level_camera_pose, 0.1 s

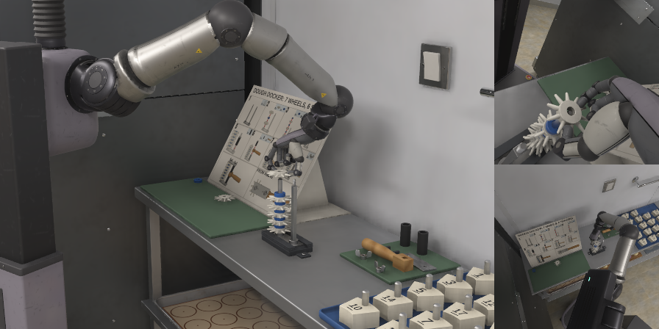R 74 443 1563, -17 96 -20, -76 0 66, 18, tips 14 18 91, 15 59 91, 5 38 54, -8 36 48. Base. Camera 593, 0 26 97, 100 0 0
R519611641483596480424500566018t500500500i500500500m500500500r500500500 B500500500

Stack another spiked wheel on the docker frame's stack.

R519612641483596480425500566003t500502499i500496499
